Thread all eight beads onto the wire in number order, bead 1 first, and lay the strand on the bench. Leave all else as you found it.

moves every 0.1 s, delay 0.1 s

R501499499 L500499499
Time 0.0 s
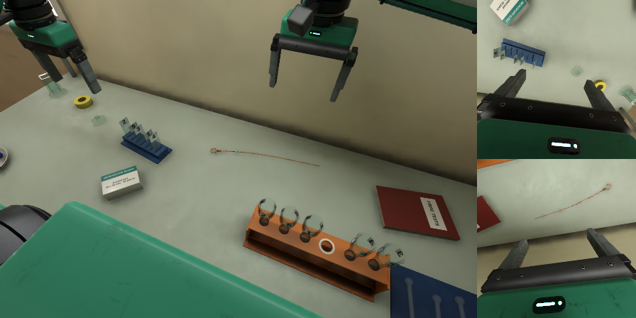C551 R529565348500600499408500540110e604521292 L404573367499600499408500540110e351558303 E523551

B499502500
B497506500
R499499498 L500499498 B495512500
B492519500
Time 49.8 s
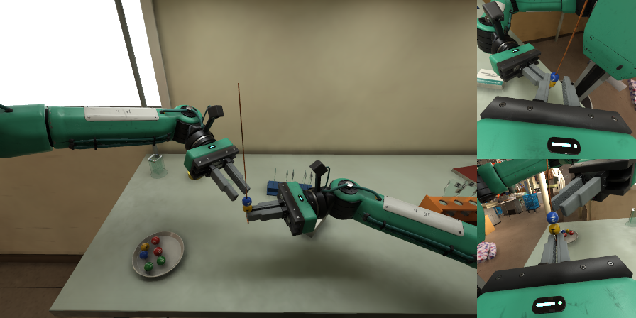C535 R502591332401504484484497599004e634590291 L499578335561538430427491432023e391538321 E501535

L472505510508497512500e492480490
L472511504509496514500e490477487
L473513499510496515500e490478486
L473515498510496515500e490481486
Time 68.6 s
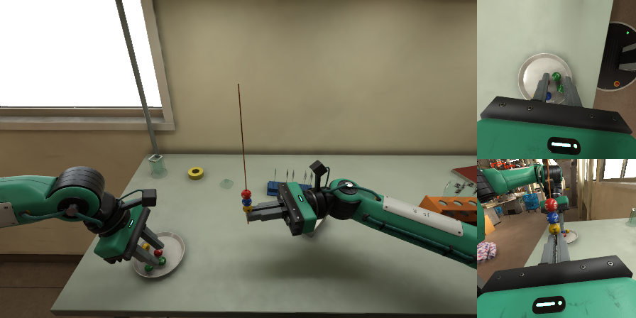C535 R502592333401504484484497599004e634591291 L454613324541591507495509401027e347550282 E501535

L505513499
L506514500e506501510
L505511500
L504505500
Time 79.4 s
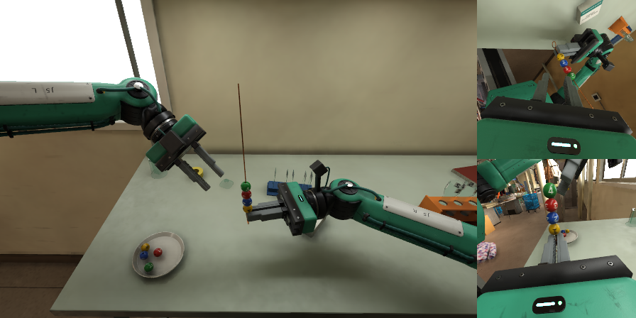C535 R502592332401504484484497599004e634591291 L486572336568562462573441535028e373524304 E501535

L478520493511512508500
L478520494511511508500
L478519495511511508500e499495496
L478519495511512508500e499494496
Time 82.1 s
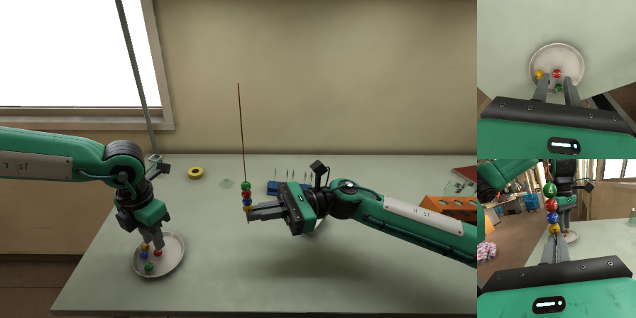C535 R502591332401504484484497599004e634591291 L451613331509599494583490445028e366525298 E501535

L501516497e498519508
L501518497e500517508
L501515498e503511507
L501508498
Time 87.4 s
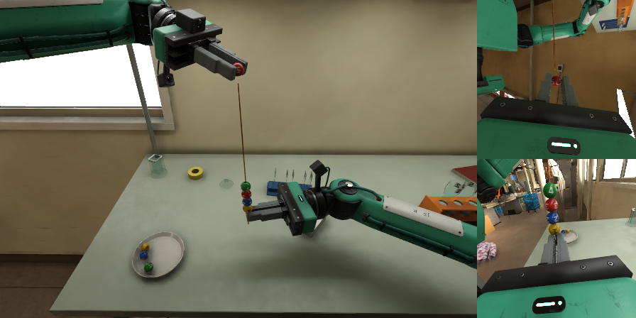C535 R502592332401504484484497599004e634591291 L499520342578530445560491580019e389510307 E501535

L500500498
hold
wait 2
L499499498500499498500
L499500497500499496500
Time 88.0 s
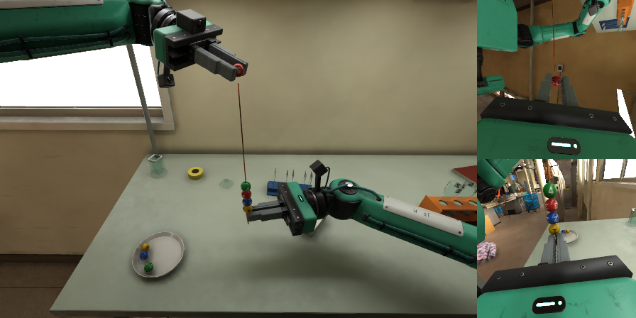C535 R502592332401504484484497599004e634591291 L499520342579529446559490580019e388510307 E501535

L498501497501499496500
L499501498501499497500
L499502498
L500503498
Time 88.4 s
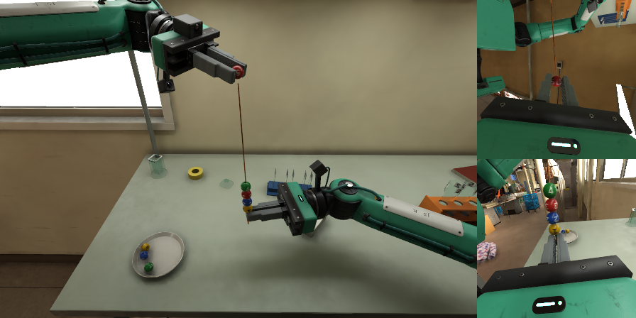C535 R502592332401504484484497599004e634591291 L499521341581526447558487581019e386512307 E501535

L500503498
L500503498
L500504498
L500504498
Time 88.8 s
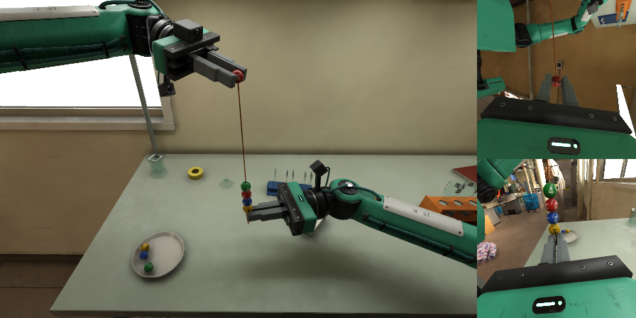C535 R502592332401504484484497599004e634591291 L499523341581526447558487581019e385512307 E501535

hold
hold
hold
L500508496
L501518495
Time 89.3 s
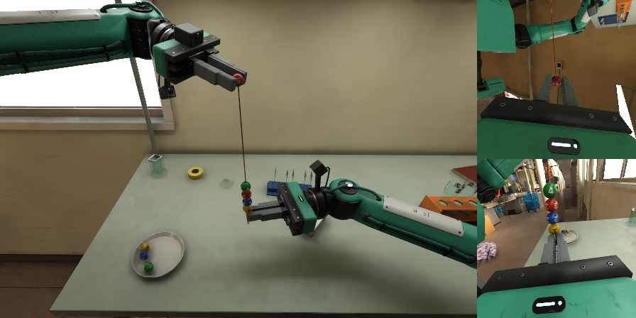C535 R502592332401504484484497599004e634591291 L499524341581526447558487581019e385513307 E501535

L502527493499500499500
L502533492e496513505
L502537491e497513505
L503538491502500500500e497514506
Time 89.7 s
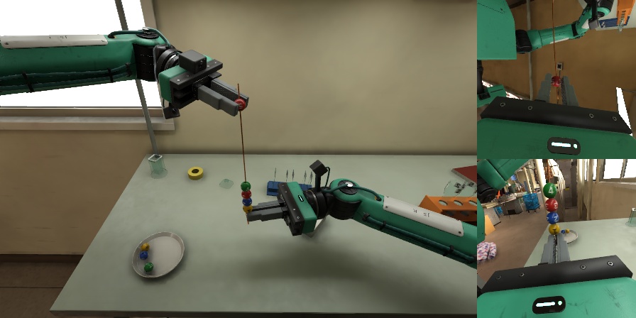C535 R502592332401504484484497599004e634591291 L500535339581525447557487581019e383517309 E501535

L504539491503500501500e497515506
L503538492503500501500e499513506
L502535493503500501500
L501530494504500501500
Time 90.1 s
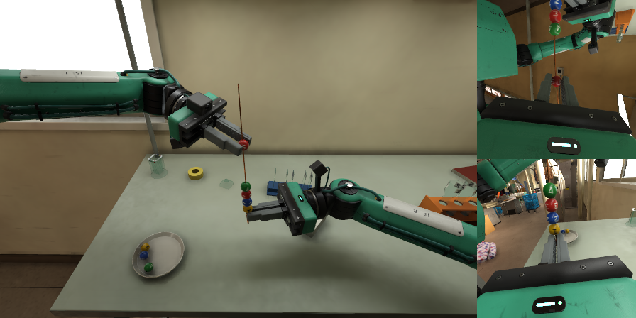C535 R502592332401504484484497599004e634591291 L502552335581527447558485580019e382523311 E501535

L501524495504500501500
L501519497503500501500
L501510497502500501500
L500503498
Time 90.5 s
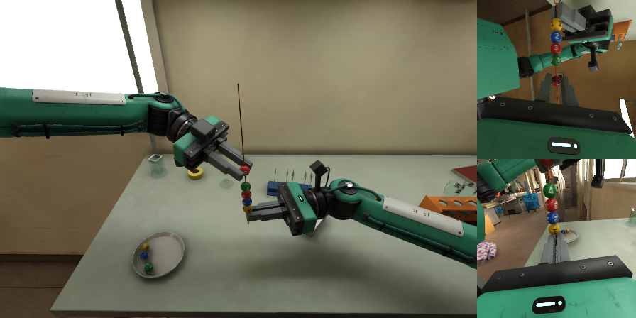C535 R502592332401504484484497599004e634591291 L503564333580531449558482579019e381527312 E501535

hold
hold
L500499499500500500510
L500499499500500500508
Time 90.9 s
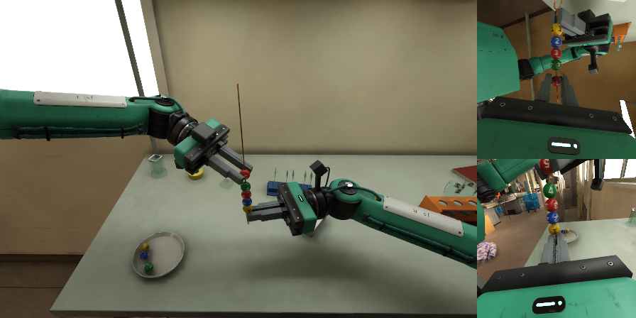C535 R502592332401504484484497599004e634591291 L503565333580531449558481579019e381527312 E501535

hold
hold
L498498500
L493497503502501501500
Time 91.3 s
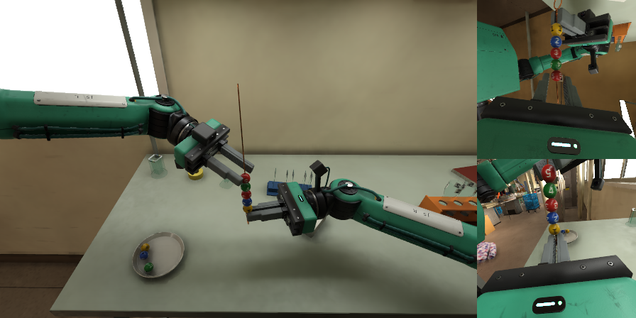C535 R502592332401504484484497599004e634591291 L503565333580531449558481579027e381527312 E501535

L486496506504503502500
L478497507506506503500
L473500508508509505500e501492497
L474506504510511506500e504490498
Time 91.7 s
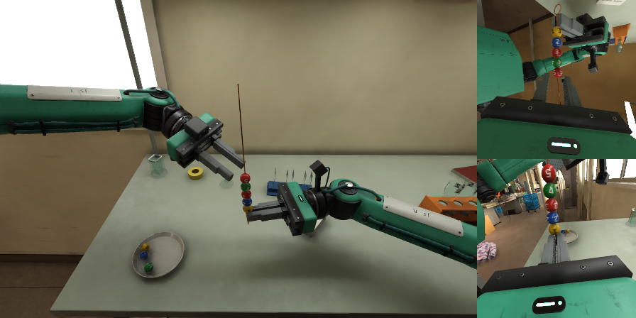C535 R502592332401504484484497599004e634591291 L495564337576538446563478574027e380525310 E501535

L477510500512512507500
L479514497512512507500
L480515495512512507500
L481517495512512507500
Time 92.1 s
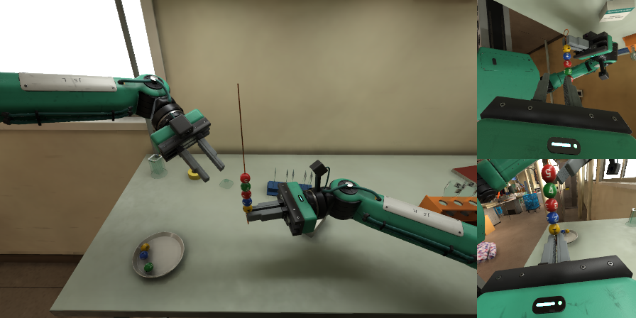C535 R502592332401504484484497599004e634591291 L486568337563552443576474560027e381522309 E501535

L481517495512512507500
L481517495512512507500
L481516496512512507500
L481516496512512507500
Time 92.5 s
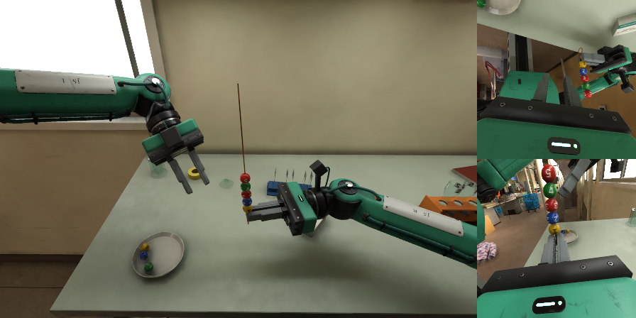C535 R502592332401504484484497599004e634591291 L478576336547568444588473540027e381519308 E501535

L481516496512511507500e502491496
L480516496512511507500
L481516496512512507500
L481516497512512507500
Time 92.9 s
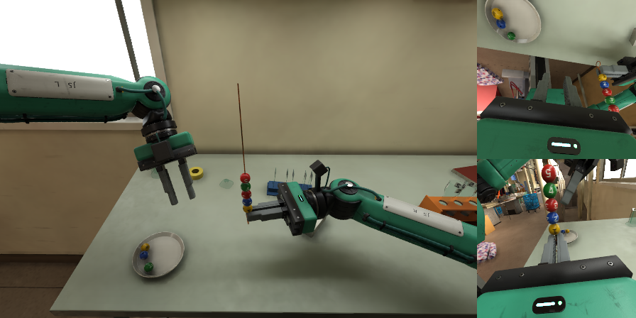C535 R502592332401504484484497599004e634591291 L470583335530582451595477519027e381516306 E501535

L481515498512512507500
L481515497512512507500
L481515497512511507500
L481515497512511507500e496499496
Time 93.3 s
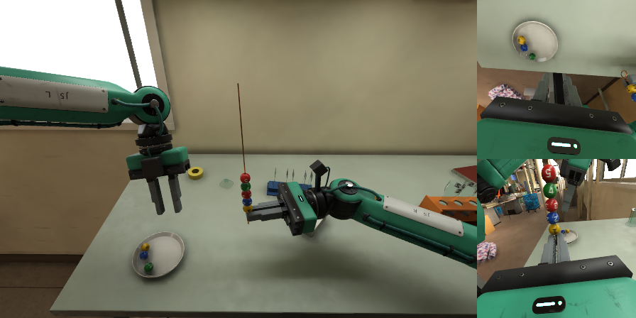C535 R502591332401504484484497599004e634591291 L460592334511593465599487495027e379513303 E501535

L481515498512512507500e494505498
L482515498512512507500e494505498
L482515498512512507500e496502497
L482516499512512508500e494505499
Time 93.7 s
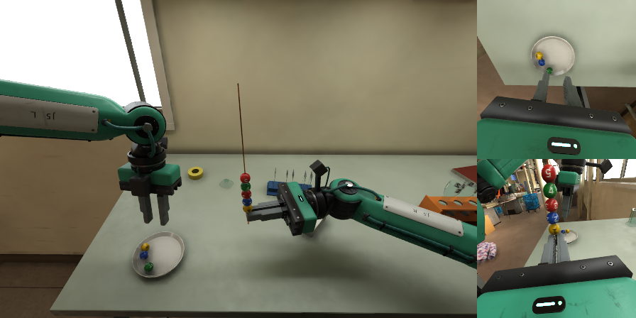C535 R502592332401504484484497599004e634591291 L453599333496598482597499476027e376514301 E501535

L483518499512511507500e492512501
L486521500511510506500e495512503
L489522501510510506500e497514506
L493519501508508505500e496517507
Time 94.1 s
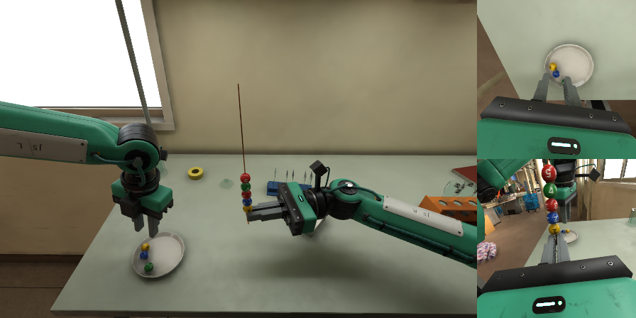C535 R502592332401504484484497599004e634591291 L446606334486599499592513463027e374517301 E501535

L496515501506505503500e499514507
L498508500503503502500e501506504
hold
L501499499500500500500
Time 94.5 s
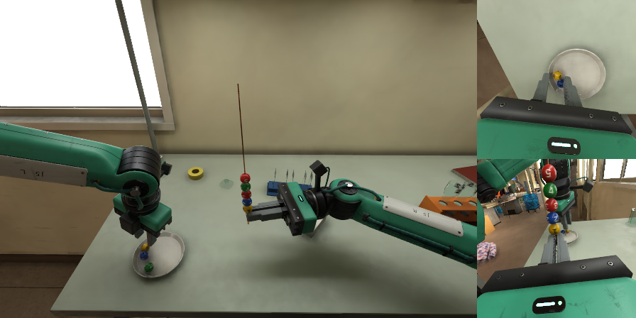C535 R502591332401504484484497599004e634591291 L444613334481598509588521457027e373522303 E501535

hold
hold
hold
hold
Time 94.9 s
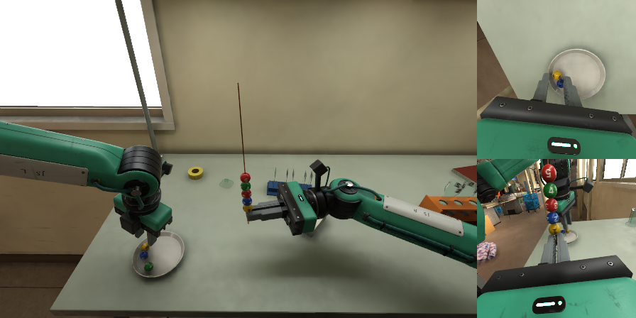C535 R502591332401504484484497599004e634590291 L445613334481598509588521457027e373522303 E501535

L498507499
L497515499
L497517499
L497514500e498514505
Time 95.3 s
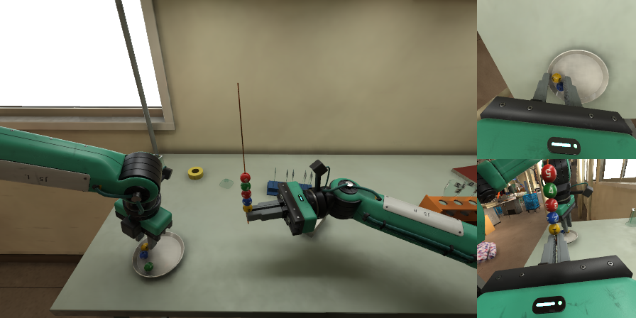C535 R502591332401504484484497599004e634590291 L444618334481598509588521457027e373525305 E501535

L498508499e498513504
L499502499
hold
hold
hold
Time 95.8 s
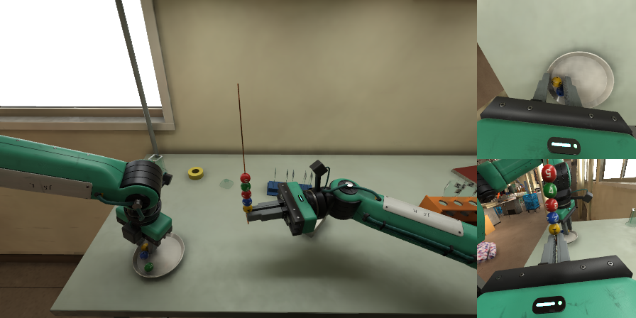C535 R502592332401504484484497599004e634591291 L443620334481598509588521457027e372528305 E501535

hold
L500499500
hold
hold
hold
L500499499500500500489
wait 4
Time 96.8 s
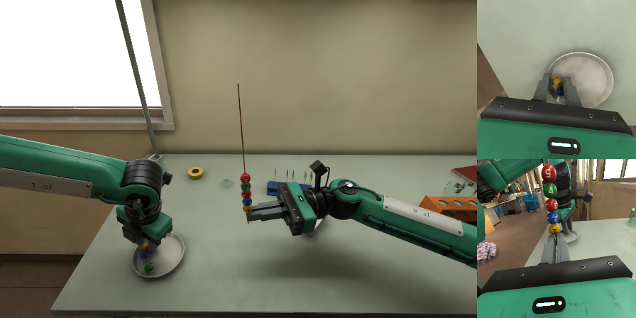C535 R502592332401504484484497599004e634591291 L443620335481598509588521457027e372528305 E501535

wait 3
L500499499500500500497
hold
L501497499
L501492499
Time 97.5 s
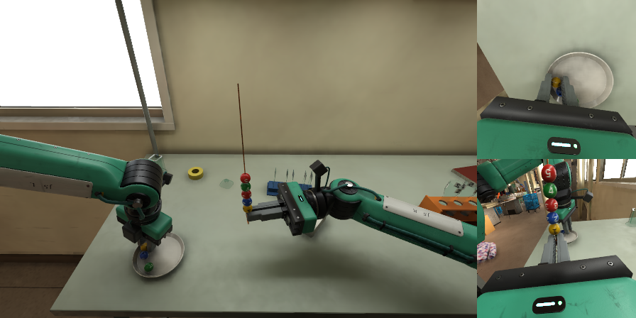C535 R502592332401504484484497599004e634591291 L443620335481598509588521457019e372528305 E501535

L502485498
L504478498501501498500
L507473499502502496500
L509472500502504493500
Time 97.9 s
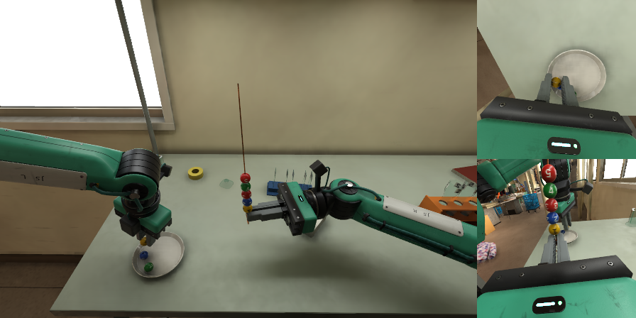C535 R502592332401504484484497599004e634591291 L445613334483598510588520456019e371525303 E501535

L511472502503506490500e488495485
L512473504504507488500
L514472505505508486500
L515471505505509484500
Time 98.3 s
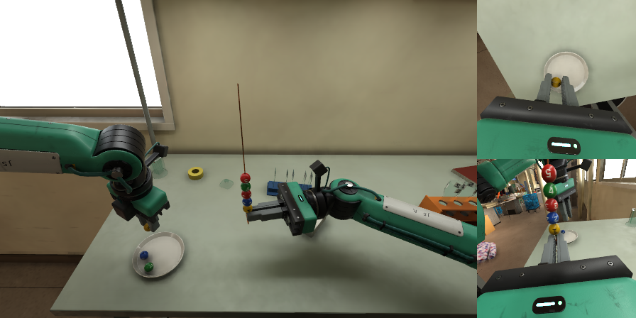C535 R502592332401504484484497599004e634591291 L450601336500599516585509449019e366523297 E501535

L516470504505510484500
L516469505506510484500
L516469505506509484500e486508486
L516469504505509484500e488507487
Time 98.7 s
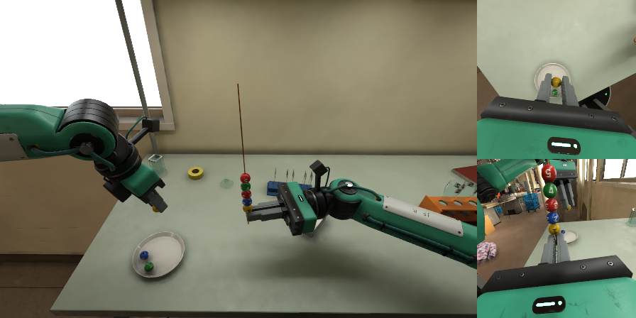C535 R502592332401504484484497599004e634591291 L457587338526594522577494437019e358527290 E501535

L516469503505510484500
L516468503505510484500
L516468504506509484500
L516468504506509484500
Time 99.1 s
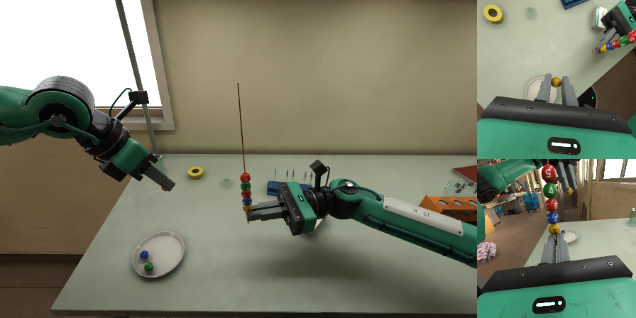C535 R502591333401504484484497599004e634591291 L464571340553581524562481424019e353532284 E501535

L516468503505509484500
L515467502505510484500
L515467502505510484500e497509501
L515466502506509483500e499510503
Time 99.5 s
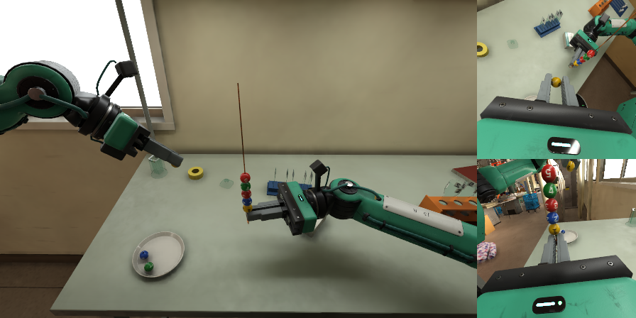C535 R502591333401504484484497599004e634591291 L470559342571567521548475416019e351535284 E501535

L515466502506509483500e501511506
L514466502505510484500
L515466502505510484500
L515466502506510484500
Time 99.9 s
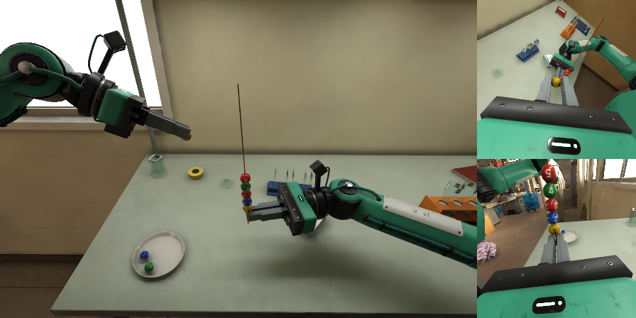C535 R502592333401504484484497599004e634591291 L476544343588546514529473408019e351540286 E501535

L515467501506510484500
L515467500505509484500
L516469500505509484500
L517472499506510484500
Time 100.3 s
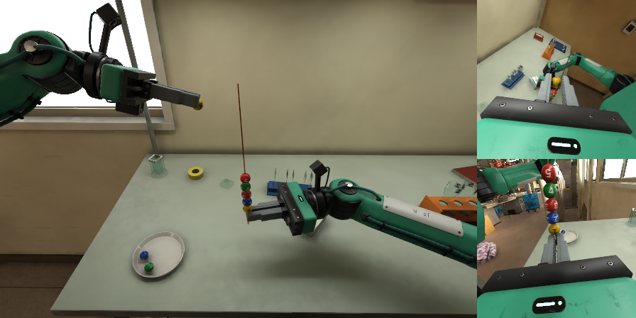C535 R502592332401504484484497599004e634591291 L482530344597523504509476403019e354546292 E501535

L520476498506510483500
L524481497505510483500
L526487496505509485500
L525492496504508487500
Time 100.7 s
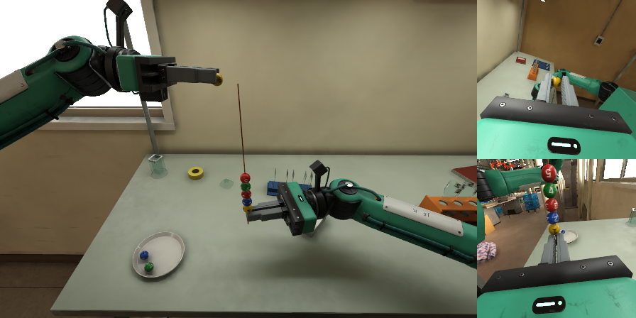C535 R502592332401504484484497599004e634591291 L491520344600499490490484402019e362556303 E501535

L520495496503506490500e521520519
L514497497502504493500
L507498497502502496500
L503500497
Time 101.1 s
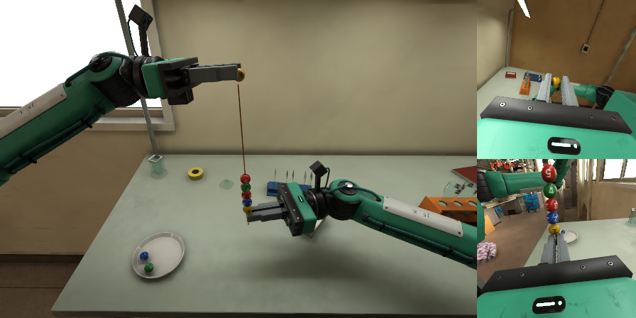C535 R502592332401504484484497599004e634591291 L499519343598487482481490402019e370565311 E501535

hold
hold
hold
L497499499498501501500
L495498499497501501500
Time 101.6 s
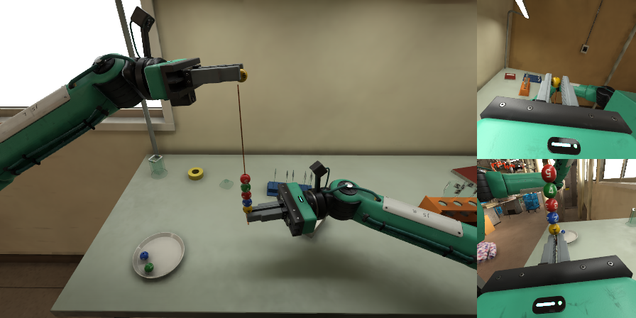C535 R502592332401504484484497599004e634591291 L499519343597486482480491402019e371566312 E501535

L496498499498500501500
L498498498499500501500
L499500498
L500502498
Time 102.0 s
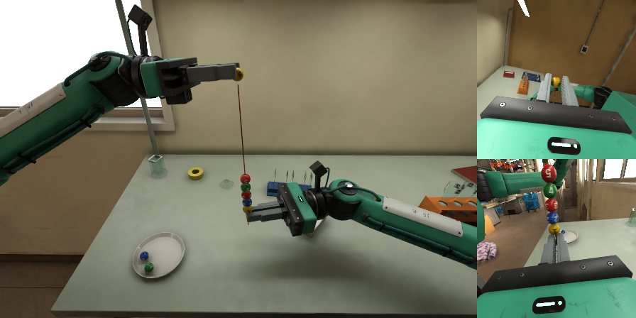C535 R502592332401504484484497599004e634591291 L498519343597487482480487403019e370565311 E501535

L500503498
L500503498
L500504498
L501504498
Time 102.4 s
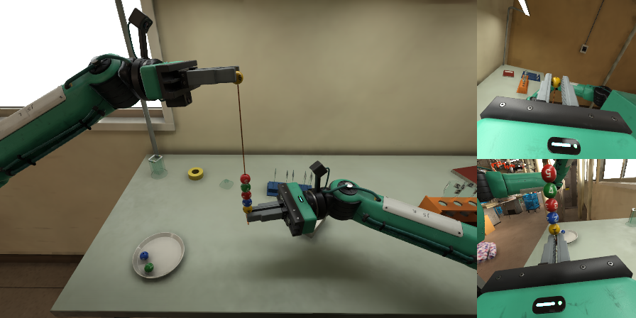C535 R502592332401504484484497599004e634591291 L498520342597487482480487403019e370566311 E501535

hold
L500500498
hold
hold
L501509497499500499500
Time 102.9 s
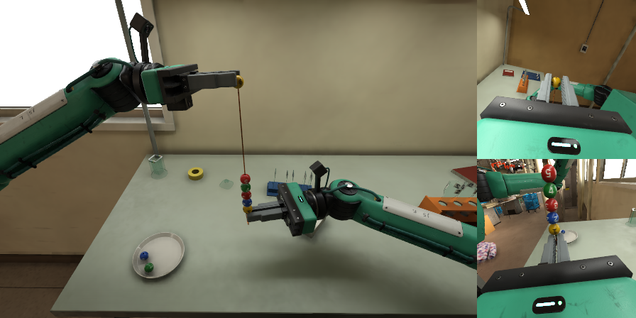C535 R502592332401504484484497599004e634591291 L498522342597487482480487403019e370566310 E501535

L502521494
L502531492499500498500
L503538491500500498500
L504542490501500498500
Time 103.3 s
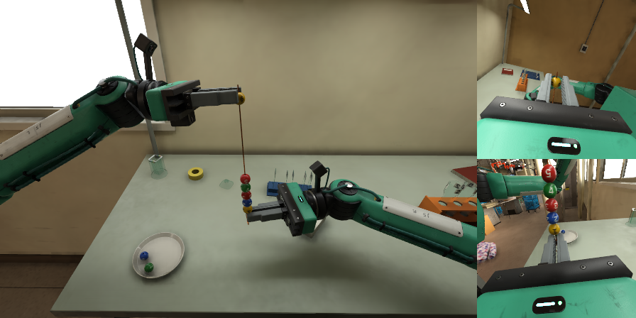C535 R502592332401504484484497599004e634591291 L499532340597485482480486403019e369576308 E501535

L505541490502500499500e498527492
L505538490503500500500e499522493
L504535491503500501500e499518493
L503529493503500501500
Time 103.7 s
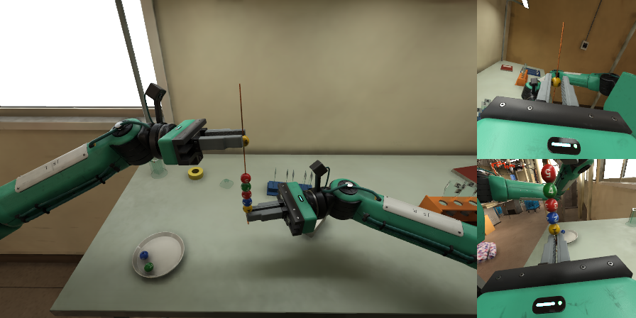C535 R502592332401504484484497599004e634591291 L500548337597484482480489403019e368584305 E501535

L502522495503500501500
L501512497
hold
hold
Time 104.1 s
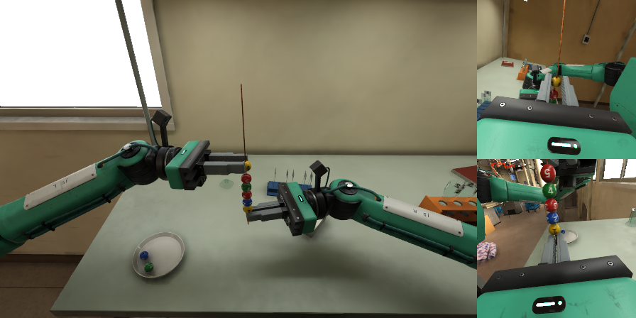C535 R502592332401504484484497599004e634591291 L501558335597486482481493402019e368590303 E501535

hold
L500499499500500500510
L500499499500500500508
hold
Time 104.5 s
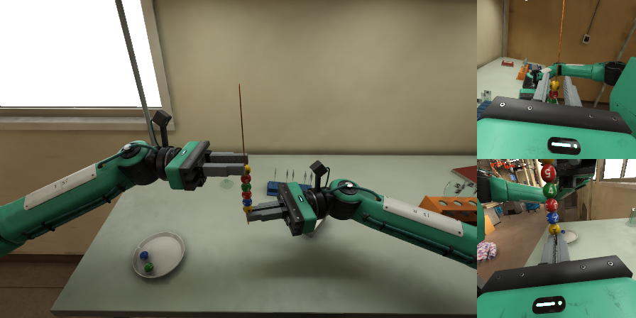C535 R502592332401504484484497599004e634591291 L501558335597486482481492402027e368590303 E501535

hold
L496500499500500502500
L489502501498499504500
L482505503496497507500
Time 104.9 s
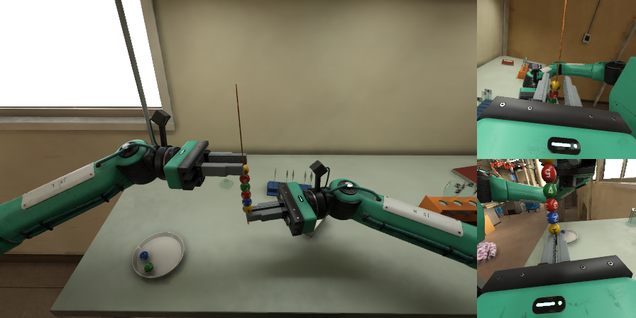C535 R502592332401504484484497599004e634591291 L499558335598489482481491402027e366588302 E501535

L476508503494495511500
L475510502492494513500
L479513501491494514500
L483515500491494515500
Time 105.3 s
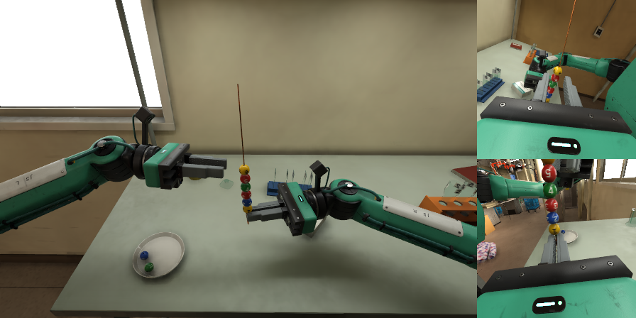C535 R502592332401504484484497599004e634591291 L491562337599503490491479403027e358579296 E501535

L486515499491493516500
L488514497491493516500
L488514497491494516500e493468493
L488515497491494516500e496470494
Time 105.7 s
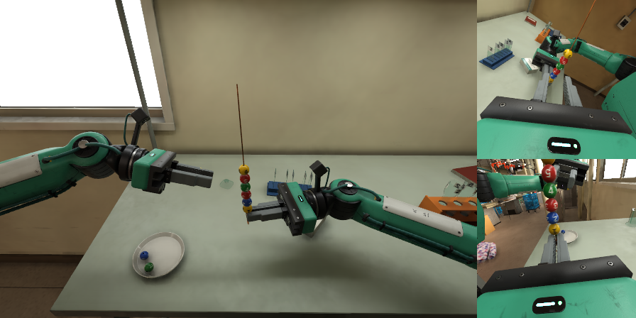C535 R502592332401504484484497599004e634591291 L484570336596527498508464407027e351563290 E501535

L488515497491493516500e496473494
L488515496491493516500
L488514496491494516500
L488514496491494515500
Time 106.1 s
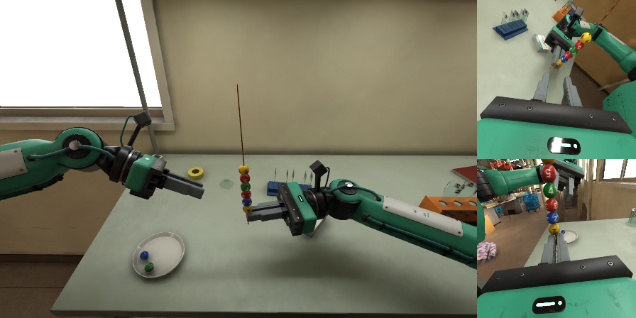C535 R502592333401504484484497599004e634591291 L479577335587549502527456414027e350552287 E501535

L488515496491494515500
L487515496491494516500
L487514496491493516500
L487513495491493516500
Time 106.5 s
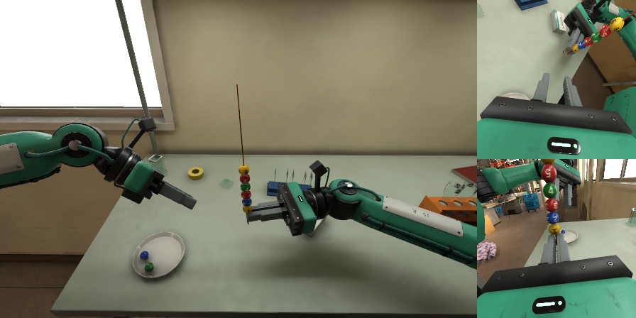C535 R502592332401504484484497599004e634591291 L474583334575566501543453423027e351547287 E501535

L487513494491494516500e508482506
L487513495491494515500e509482507
L487513495491494515500
L486513495490494516500
